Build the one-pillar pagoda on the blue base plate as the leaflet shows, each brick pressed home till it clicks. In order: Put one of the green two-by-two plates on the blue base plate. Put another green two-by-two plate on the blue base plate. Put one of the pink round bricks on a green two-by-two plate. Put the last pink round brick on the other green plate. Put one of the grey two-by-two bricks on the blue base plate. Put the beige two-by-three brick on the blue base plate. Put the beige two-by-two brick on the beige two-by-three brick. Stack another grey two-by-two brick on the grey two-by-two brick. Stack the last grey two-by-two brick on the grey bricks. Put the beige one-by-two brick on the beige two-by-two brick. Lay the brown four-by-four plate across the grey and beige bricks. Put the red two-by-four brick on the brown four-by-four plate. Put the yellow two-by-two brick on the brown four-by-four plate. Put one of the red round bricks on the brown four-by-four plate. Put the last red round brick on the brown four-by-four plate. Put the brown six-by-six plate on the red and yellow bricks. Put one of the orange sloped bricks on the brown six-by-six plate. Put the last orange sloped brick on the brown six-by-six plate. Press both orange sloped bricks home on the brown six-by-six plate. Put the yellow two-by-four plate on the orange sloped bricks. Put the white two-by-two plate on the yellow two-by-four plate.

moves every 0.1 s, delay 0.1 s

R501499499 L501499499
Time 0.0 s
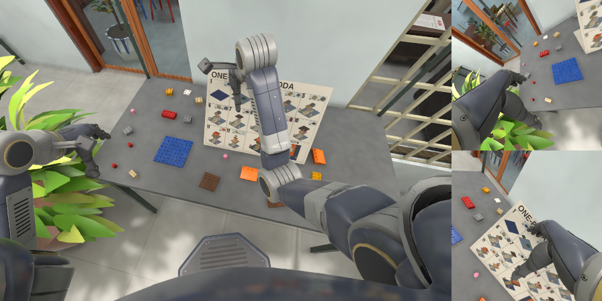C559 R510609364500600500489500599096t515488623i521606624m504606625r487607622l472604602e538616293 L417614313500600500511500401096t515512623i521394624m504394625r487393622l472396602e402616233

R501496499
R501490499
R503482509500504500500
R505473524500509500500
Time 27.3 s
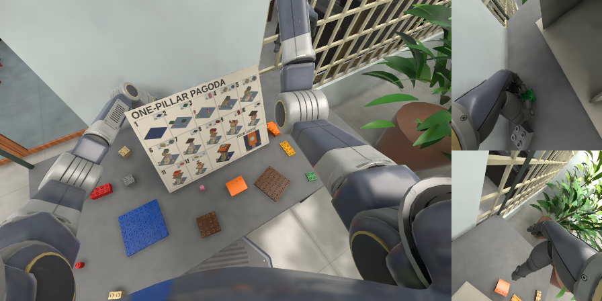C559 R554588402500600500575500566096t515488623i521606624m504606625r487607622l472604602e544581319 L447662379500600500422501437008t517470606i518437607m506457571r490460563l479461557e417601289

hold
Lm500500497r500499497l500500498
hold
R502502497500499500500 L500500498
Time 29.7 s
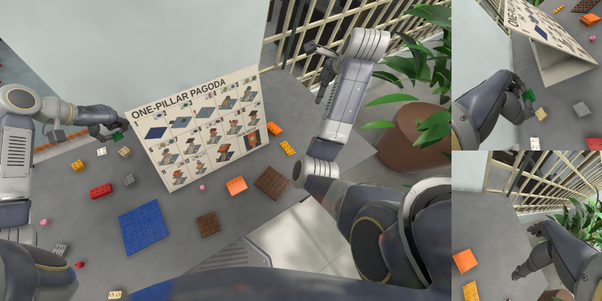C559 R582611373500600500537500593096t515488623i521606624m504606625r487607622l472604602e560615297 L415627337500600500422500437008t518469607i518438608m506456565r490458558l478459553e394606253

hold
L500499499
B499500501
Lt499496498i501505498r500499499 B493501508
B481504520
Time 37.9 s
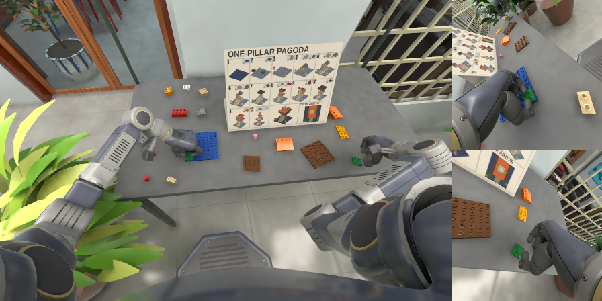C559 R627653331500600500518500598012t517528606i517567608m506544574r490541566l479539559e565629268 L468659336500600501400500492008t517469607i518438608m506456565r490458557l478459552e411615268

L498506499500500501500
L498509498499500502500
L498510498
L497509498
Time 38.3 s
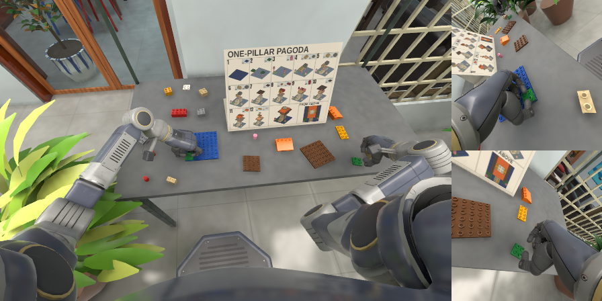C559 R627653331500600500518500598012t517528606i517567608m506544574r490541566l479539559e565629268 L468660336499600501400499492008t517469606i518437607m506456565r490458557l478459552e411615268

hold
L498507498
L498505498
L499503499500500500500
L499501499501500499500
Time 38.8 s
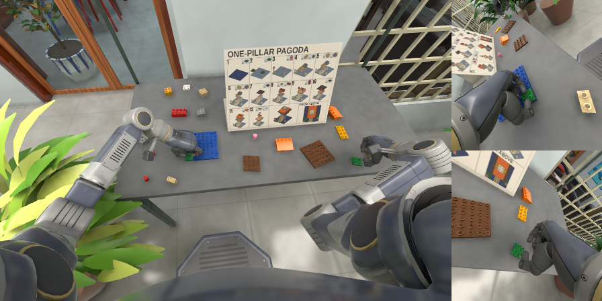C559 R627653331500600500518500598012t517528606i517567608m506544574r490541566l479539559e565629268 L468660336499600500400499492008t517469606i518437606m506456565r490458557l478459552e411615268

hold
hold
R499508498500501500500 L499501499t500497499i500504499
R499517497 Lt500499500i500501500
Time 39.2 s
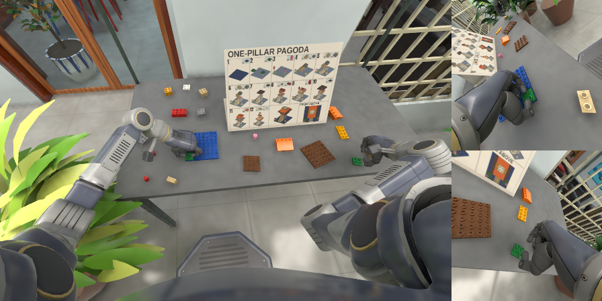C559 R627653331500600500518500598012t517528606i517567608m506544574r490541566l479539559e565629267 L468660336500600501400500492008t517469606i518437607m506456565r490458557l478459552e411615267

R499518498500501500500 L499500499t500501500i500499500
R499515499 L499499499t500503500i500498500
R499510499 L499494499i500497500
R500506499 L499487499
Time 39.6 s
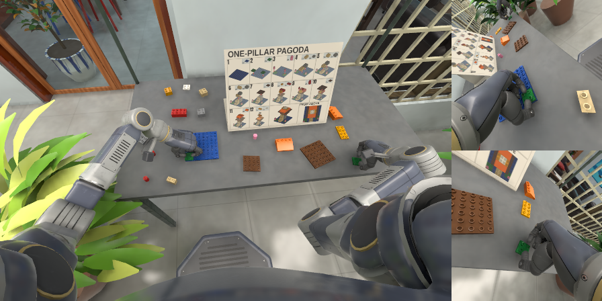C559 R627660331500600500520500598012t517528606i517567608m506544574r490541566l479539559e563630266 L468660336500600501400500492009t517470606i518437607m506456565r490458557l478459552e411615267

L500481499t500501500m500501504r500500502l500500502
R500501499 L500479499m500500506r500503504l500500503
Rt500499500 L500481499m500500506r500502506l500501503e494492506
L500485499m500500505
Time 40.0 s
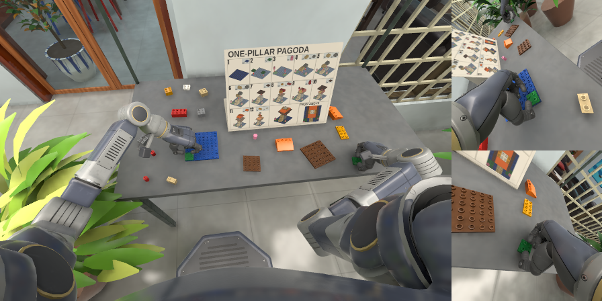C559 R627662331500600500520500598012t517528606i517567608m506544574r490541566l479539559e563630265 L468652336500600501400500492012t517472606i518434607m506456570r490459560l478459555e409613269

L500492499r500500504l500500502
Lm500500502l500500502
Rt501499501 Lr500500502
Ll501500501
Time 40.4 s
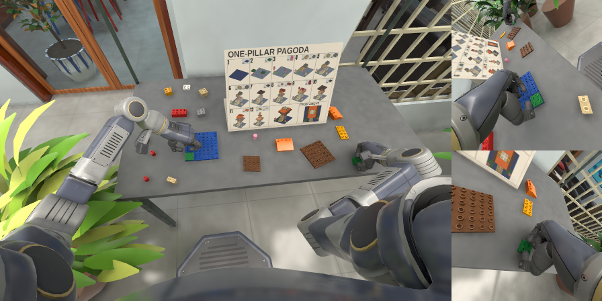C559 R627662331500600500520500598012t517528606i517567608m506544574r490541566l479539559e563630265 L468649336500600501400500492012t517472606i518434607m506456573r490460565l478460557e409612269

Lr500500501l501500501
R500497499t500499502
R499494499
R499494498t500500501 Ll500501501
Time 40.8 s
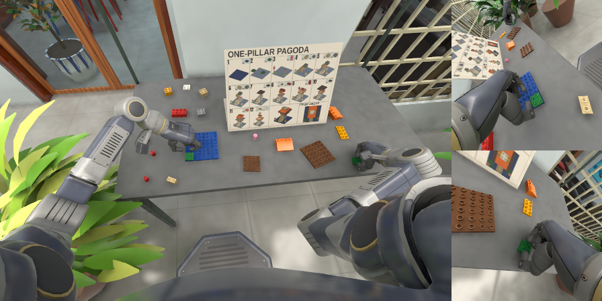C559 R627662331500600500520500598013t518528606i517567608m506544574r490541566l479539559e563630265 L468649336500600501400500492012t517472606i518434607m506456574r490460566l479460558e408612269

R499496498t500500499
R500500498t500501499
R500503499
R500505499
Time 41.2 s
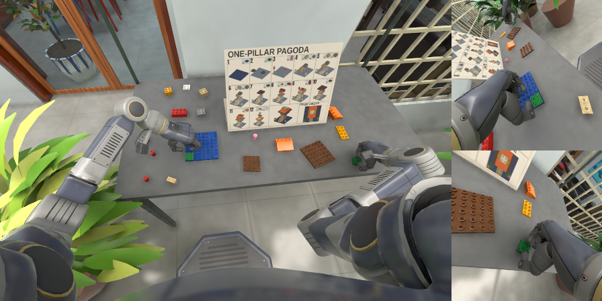C559 R627661330500600500520500598013t518528607i517567608m506544574r490541566l479539559e563630265 L468649336500600501400500492012t517472606i518434607m506456574r490460566l478461559e408612269

R500504499
hold
hold
Rt500504500i500495500
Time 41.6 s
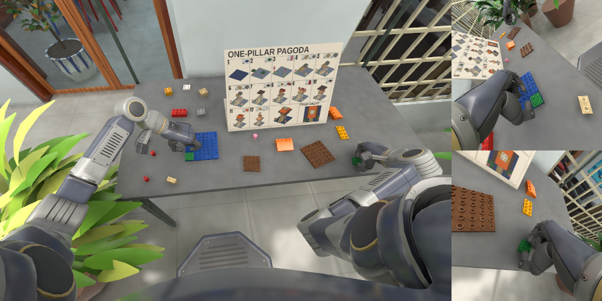C559 R627662330500600500520500598012t518528606i518566608m506544574r490541566l479539559e563630265 L468649336500600501400500492012t517472606i518434607m506456574r490460566l478461559e409612269

hold
Rt500504500
Rt500498500i500500501
Rt500501499i500498499m500500499l500500499
Rt500502498i500496498m500500497r500500497l500500497
Rm500500497
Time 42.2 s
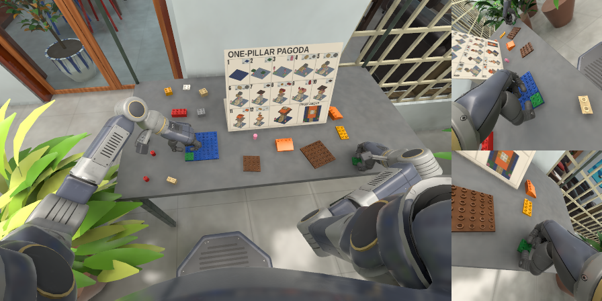C559 R627662330500600500520500598008t517530606i518562607m506544573r490540565l479539558e563630265 L468649336500600501400500492012t517472606i518434607m506456574r490460566l478461559e409612269

Rt501503499i501496499m500500497r500500497l501500497
Rm500500497r500500497l501501498
Rm500500497l501501498
Rt500503499m500500497r500500497l500500498
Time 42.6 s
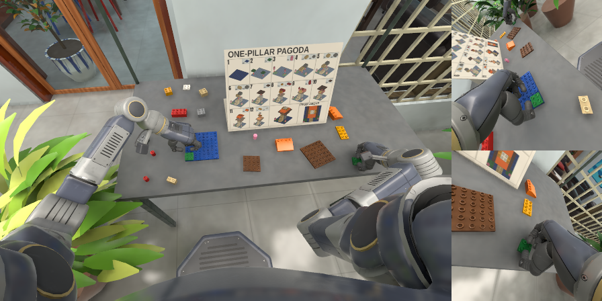C559 R627662330500600500520500598008t518530606i518562607m506544569r490540561l479540555e563630265 L468649336500600501400500492012t517472606i518434607m506456574r490460566l478461559e409612269

Rm500500497l500500498
hold
Rm500501498r500501498l500501499 Lt500501501i499498502
Lt501507509i498491511
Lt502519517i497476517
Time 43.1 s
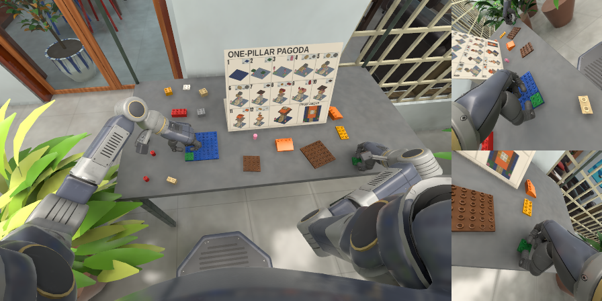C559 R627662330500600500520500598008t518531606i518562607m506544566r490540559l478540553e563630265 L468649336500600501400500492013t517473607i518434608m506456574r490460566l478461559e409612269

Rm500500499r500502499 Lt501529516i498469514
Lt499529508i500475505
Lt498520500i501486498
Lt497511498i501494498
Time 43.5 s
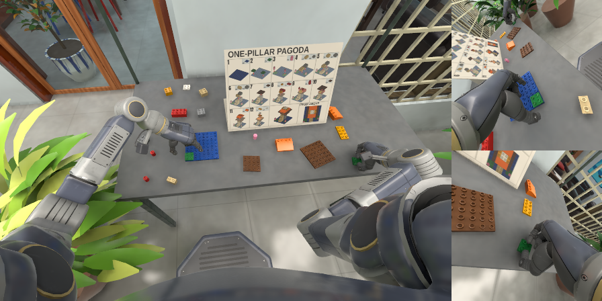C559 R627662330500600500520500598008t518531606i518562607m506545565r490542557l478541553e563630265 L468649336500600501400500492059t518502625i515400625m506456574r490460566l478461559e409612269

hold
hold
R499495499 L490494507500494500500t500491501i500505500
R497488499 L478489516500487500500t500487502i500512501
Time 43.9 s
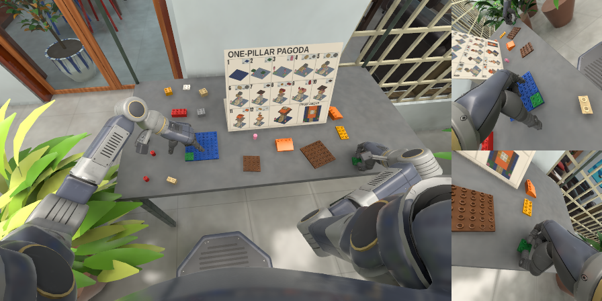C559 R627662330500600500520500598008t518531606i518562607m506545564r490543557l478541553e563630265 L468649336500600501400500492071t515512623i515397625m506456574r490460566l478461559e409612269

R486478501500499500500i500497499 L466489524500480500500t500485501
R471472502500498500500t500501499i500498499m500500501r500499501 L459492529500475500500t500488500i500506499
R454474503500497500500m500500502r500499502l501500501 L455493532500473500500t499490500i499507499
R443479504500496500500m500499503 L455495532500473500500t499488500i499510500
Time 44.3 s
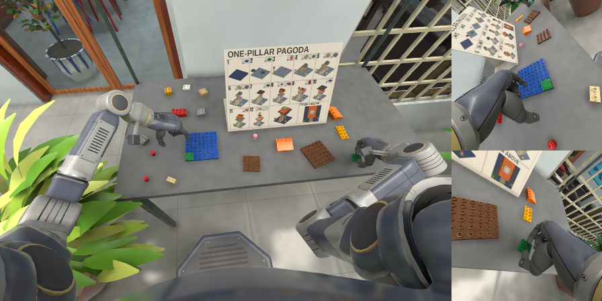C559 R621654331500600500518500598008t518531607i518562608m506545565r490542558l478541553e561630264 L455645346500600501406500465048t516496625i516410626m506456574r490460566l478461559e406610268

R439486504500496500500r500500502l501499501 L456497532500474500500t500489500i500511500e492491504
R439493504500496501500t500502499i500497499m500500501r500500501 L456499532500474500500t500490500i500511500
R439497504500496501500 L457500532501473500500t500501500i500503500
R440499504500496500500t500503498m500501499r500500499l500500499 L457502532501473501500t500497499i500505499m500500499r500500499l501500499
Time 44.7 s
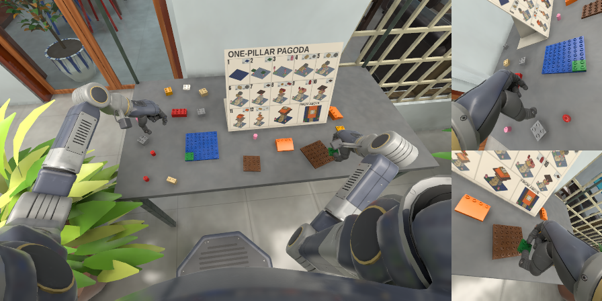C559 R596647333500600500513500599008t518531607i518562608m506544567r490542560l479540554e554632254 L435644360500600500428500431029t515483625i515423626m506456574r490460566l478461559e403607270

R440500504501497500500i501496498m500500498r500500498l500501499 L457504532500473501500t500499500i500504500m500500501r500499500l501500500
R439500504500497501500m500500498 L458506531500474500500t500496500i500504500m500500501r500499500
R439500505500496501500t500504498i501495498r500501499l500501499 L465508526501478500500t500499500i500501500r500500501l500500501
R440500505500496501500 L475508519501484501500t501494499i501506499m500500499r500500499l500500499
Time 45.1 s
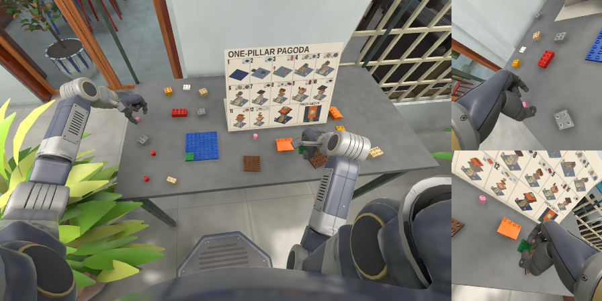C559 R569647335500600500508500600008t518531606i518562608m506544566r490542558l479541553e552632244 L416646375501600499461500408024t515481625i515427626m506456574r490459566l479461559e403603275

R440500504500496501500 L487505510501492501500t500498500i500501500m499500500r500501500l500500501
R440499504500496500500 Lt500497500i500504500m500500499r500500499l501500500
R440499504500496500500 Lt500501500i500498500m500500501r500500501l500500501
R440500504500496501500 L501499499500500501500r500499500
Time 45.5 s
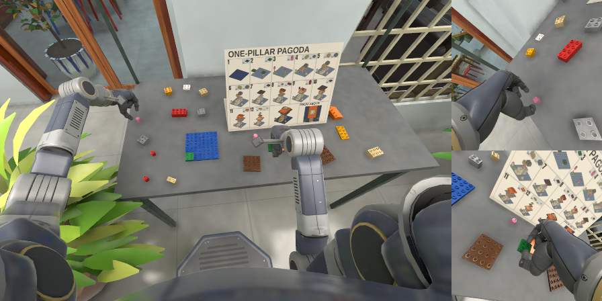C559 R542647337500600500501500600008t517531607i518562608m506544565r490542558l478541552e554632244 L409648380501600500475500403020t515478624i515430625m506456574r490460566l479461559e404601278

R440501504500496501500 Lr499500500
R440502505501496500500 Lr500500499
R440506505501496500500
R442510504500497501500
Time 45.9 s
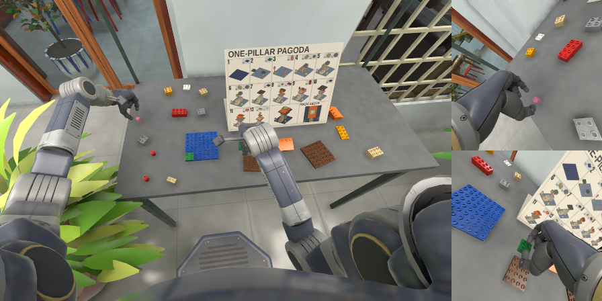C559 R515647340501600500495500600008t517531607i518562608m506544565r490542558l478541552e554632254 L409648380500600500475500403021t515478624i516429625m506456575r490460566l478461560e404601278

R451515503500497501500
R464518502
R482516500
R495511499
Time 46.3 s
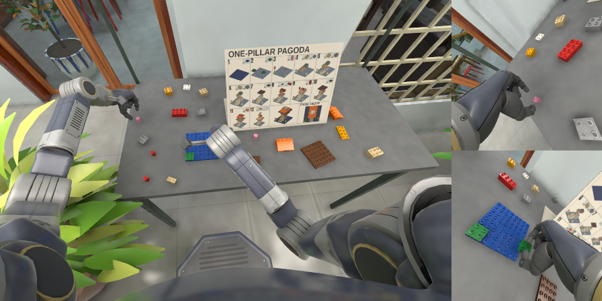C559 R494654341501600500491500600008t517531607i518562608m506544565r490542558l478541552e550631264 L409648380500600500475500403021t515478624i516429625m506456575r490460566l478461560e404601278

Rt500503499
R502501500t500502499i500496498l500499501
Rm500500501r500499501
R501499500500499500500m500500502r500499502l501499502
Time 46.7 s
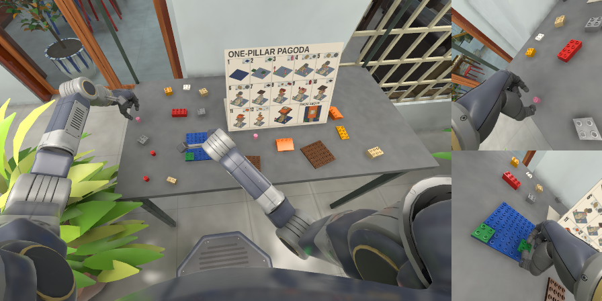C559 R492657341500600500491500600008t517531607i518562608m506544565r490542558l478541553e550631264 L409648380500600500475500403021t515478624i516429625m506456575r490460566l478461560e404601278

R501499499
hold
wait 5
R502499500 L502499499
hold
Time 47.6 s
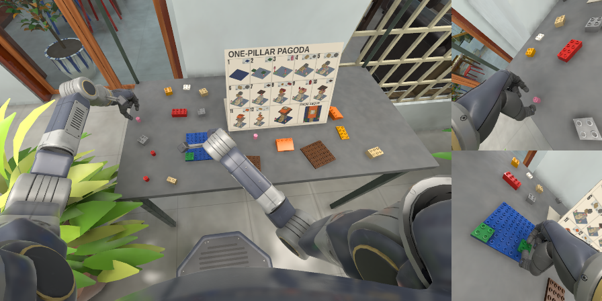C559 R492657341500600500490500600008t517531607i518562608m506544567r490541560l479540554e550631264 L409648380500600500475500403021t515478624i516429625m506456575r490460566l478461560e404601278

L502499499
R501500499
hold
hold
R501502499
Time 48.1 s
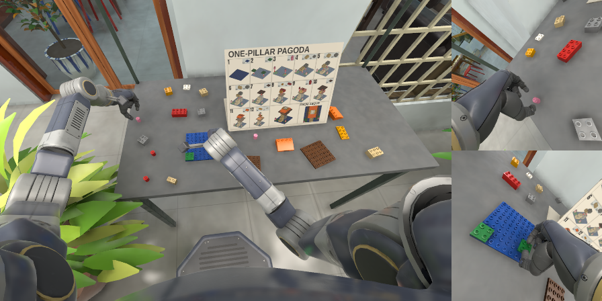C559 R493657342500600500490500600008t517531607i518562608m506544567r490541560l479540554e550631264 L410648380500600500475500403021t515478624i516429625m506456575r490460566l478461560e404601278

R500505499501499500500
R500505500
R501503500
R502501499
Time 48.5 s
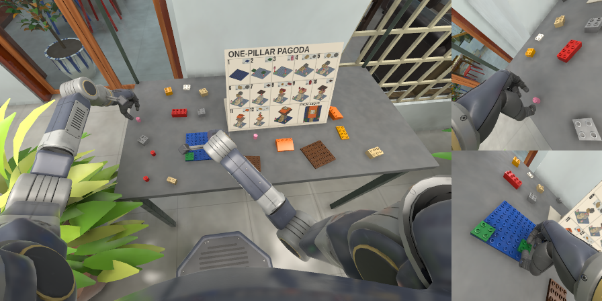C559 R493659342500600501489499599008t517531607i518562608m506544567r490541560l479540554e550631263 L410648380500600500475500403021t515478624i516429625m506456575r490460566l478461560e404601278

hold
R501500500
R500500501
R499500500
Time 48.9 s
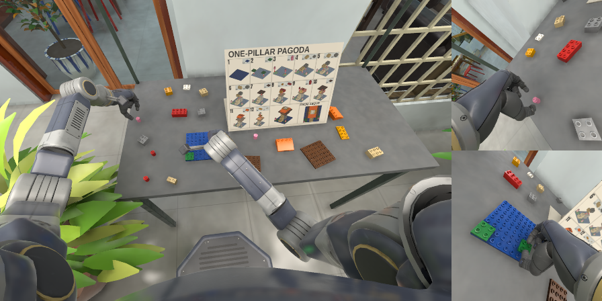C559 R493659342500600501489499599008t517531607i518562608m506544567r490541560l479540554e550631263 L410648380500600500475500403021t515478624i516429625m506456575r490460566l478461560e404601278

R499500498
R501500496
R502501496
R503501499
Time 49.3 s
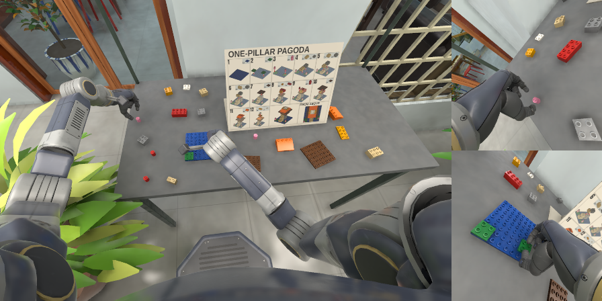C559 R492659341500600501489499599008t518531607i518562608m506544567r490541560l479540554e550631262 L410648380500600500475500403021t515478624i516429625m506456575r490460566l478461560e404601278

R503501501
hold
R501501501i501496498m500500501
R501504500499500499500
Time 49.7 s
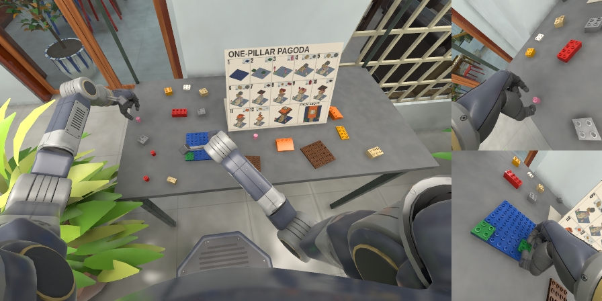C559 R493659342500600501489499599008t518531607i518562608m506544567r490541560l479540554e550631263 L410648380500600500475500403021t515478624i516429625m506456575r490460566l478461560e404601278

R501508498498500499500t500503499i501495498m500500499r499500499l500500499
R502511497498500499500m500500498l500501499
R502513496497500499500r500501498l500501498
R503513496m500500498
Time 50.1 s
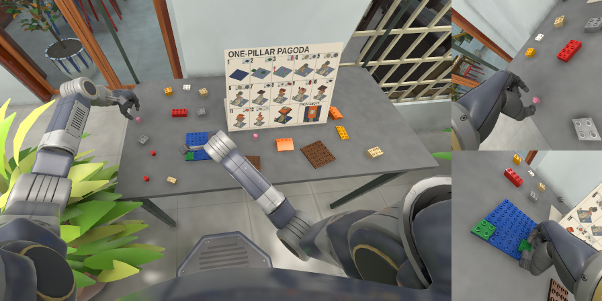C559 R493660342501600500489500599008t518531606i518563607m506544566r490541559l478541554e550631264 L410648380500600500475500403021t515478624i516429625m506456575r490460566l478461560e404601279

Rt500504499
R502510497
R502507498500500499500
R501504498501499500500
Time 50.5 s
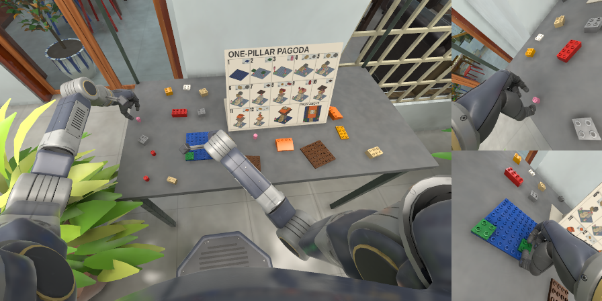C559 R493660342501600499489501599008t518531606i518563606m506544565r490542558l479541552e550631264 L410648381500600500475500403021t515478624i516429625m506456575r490460566l478461560e405601279

R501501499501499500500
R500501499501500500500
hold
hold
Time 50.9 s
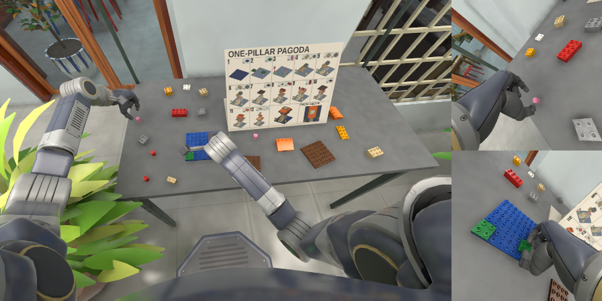C559 R493660342500600501489499599008t518531606i518562607m506544565r490542558l479541552e550631262 L410648380500600500475500403021t515478624i516429625m506456575r490460566l478461560e404601278

hold
Rt500503499i500496499 L501507499t500496500i500503500e500498501
R501501499t500501500i500499500 L501515500
R501500499t500499500i500501500 L500516500t500496500i500504500
R501499499t500497500i500502500 L502513499t499497500i499504500
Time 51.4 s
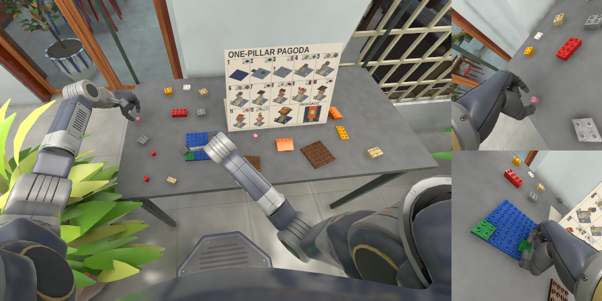C559 R493660342500600501489499599008t518531607i518562608m506544565r490542558l479541552e550631262 L410652380500600500475500403017t515476624i516431625m506456575r490460566l478461560e405601278

R501494499i500503500 L502508499t499497500
R501487499 L501504499t500497500i500504500
R501481499m500499504r500498503l500498502 L500501499t500497500i500504500
R500479499i500501500m500500506r500499505l501498503 Lt500497500i500504500
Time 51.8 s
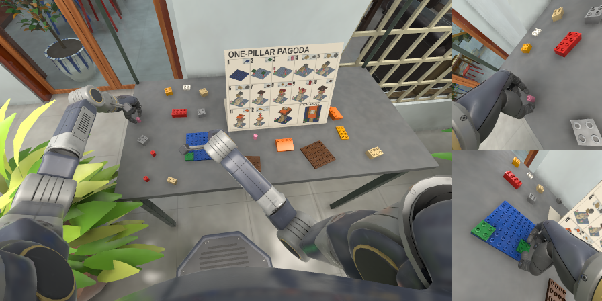C559 R493658341501600501489499599012t518528607i518565607m506544565r490542558l479541552e550631263 L410656380500600500475500403012t515472624i515434625m506456575r490460566l478461560e406602278

R500481499m500500506l501498503 Lt500497500i500504500
R501485500m500500505r500500503l500500504 Lt500497500i500505500
R501491500m500500504r500500502 L501499499t500497500i500505500
Rr500500502l500500503 Lt500499500i500501500
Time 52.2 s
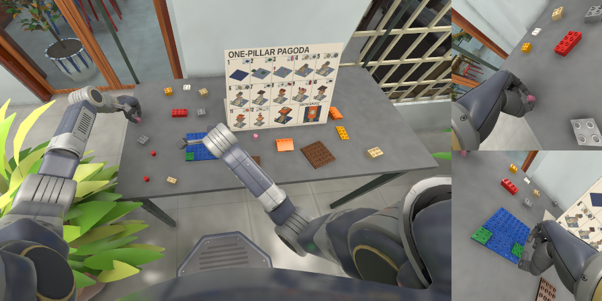C559 R493650341501600501489499599012t518528607i518566608m506544572r490541563l479539556e549630266 L410656380500600500475500403006t515469624i515439626m506456575r490460566l478461560e406603278

Rr500500502 Lt501495499i501505498m500500499l500500499
R501500499 Lt501489497i502511496m500500497r500500497l501500497
Rr500499501 Lt502485495i503515494
Lm500500497r500500497l501499497
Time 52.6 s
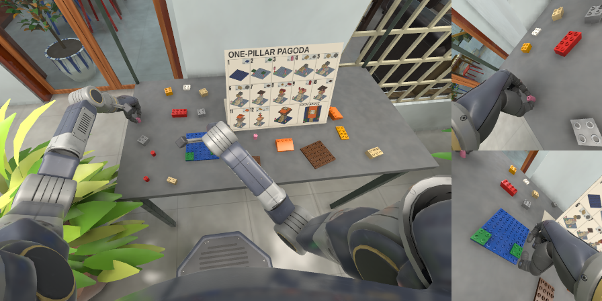C559 R493649342501600501489499599012t518528607i518566608m506544574r490541565l479539559e549630266 L410656380500600500475500403004t515468624i516441625m506456574r490460565l479461559e406603278

Lt501485495i502515495m500500497r500500497l501500498
Lm500500497l500500498
Lm500500497r500500497l500500498
hold
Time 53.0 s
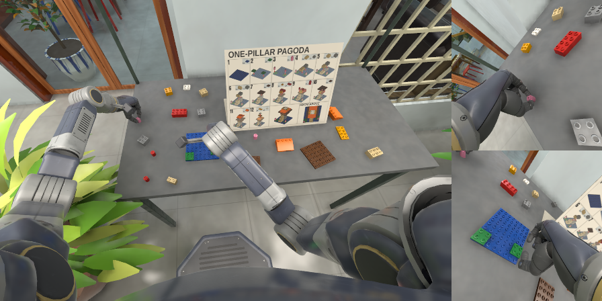C559 R493649341501600501489499599012t518528607i518566608m506544574r490540566l479539559e549630266 L410656380500600500475500403003t515467624i516442625m506456570r490460561l479460555e406603278

Lt502485495m500500497r500499497l500499498
Rt500497504i498504506
Rt500487513i497516515
Rt501473517i497530516 Lm500500497r500499498l500499498
Rt501467512i500532508
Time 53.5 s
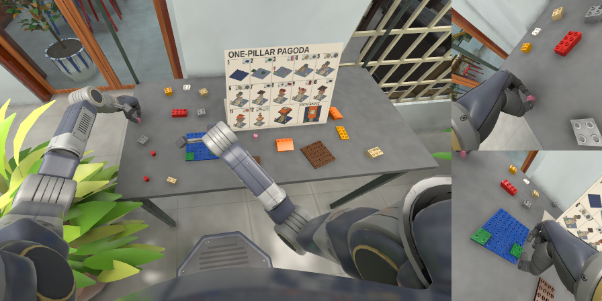C559 R493649341501600501489499599020t518523612i516573616m506544574r490540566l479539559e549630266 L410656380500600500475500403003t515467624i516442625m507456566r490459558l479459553e406603278

Rt498474504
Rt497487499i501509499 Lm500499498r499498499
Rt497495498
hold
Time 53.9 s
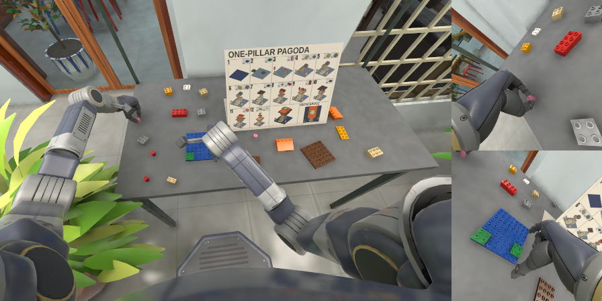C559 R493649341501600501489499599071t516489623i515605624m506544574r490540566l479539559e549630266 L410656380500600500475500403004t515467624i516442625m507455563r490457556l478458551e406603278

hold
R513494494500496500500t500511502i500489502 L501493499
R527487488500491500500t500516502 L504487498
R539481485500487501500i500488501 L517479492
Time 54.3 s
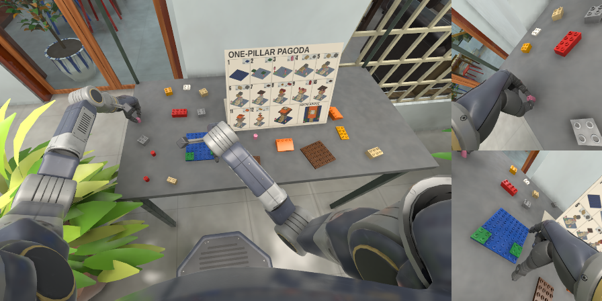C559 R495648341501600501487499599069t515489623i515603625m506544574r490540566l479539559e550631265 L410655380500600500475500403004t515467624i516442625m507455562r490457556l478458551e406602278

R545479485499484501500i500489500 L533476484500502500500
R546483492500482500500i500489499 L548481475500503500500
R542490501500482499500t500502498i500490500 L558489468499504500500e504517482
R537500513499482499500t500508499i500488500 L560495463499504500500e506519480
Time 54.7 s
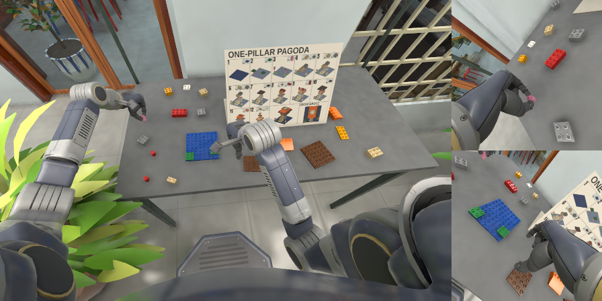C559 R512640336499600501465499594046t515504625i516586625m506544574r490540566l479539559e554632255 L422647374500600501473500404004t515467624i516442625m507455562r490457556l478458551e405606273

R533507524499482500500t500510500i500489500 L557498460500504500500e510520479
R529514534500482500500t500511500i500495500 L554499457500504500500e513521478
R524518540500482500500t500511500i500496500 L550499455499504500500e514520477
R518516537500485500500t500499500 L545501453499505499500e516520475
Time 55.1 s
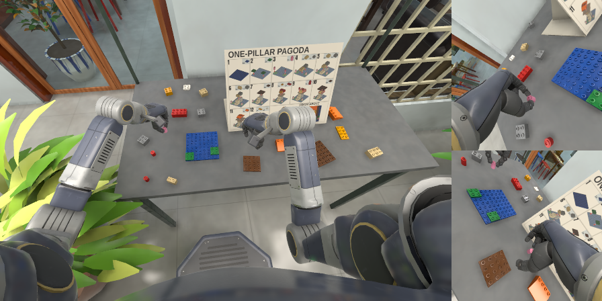C559 R527643345500600500441500581030t515514625i516574625m506544574r490540566l479539559e555631261 L447645357499600501468500405004t515467624i516442625m507455562r490457556l478458551e409615263

R513510530501489500500t500503500i500491499m500500499r500500499l500500499 L540503453500505499500e518520472
R507505516t500504500i499499500m500500501r499500500l500500501 L530506458500503500500
R502501504t500507499i500496499m500500499l500501500 L521508468499502500500
Rt500503500i500503500m500500501r500500501l500500501 L511509483499502500500
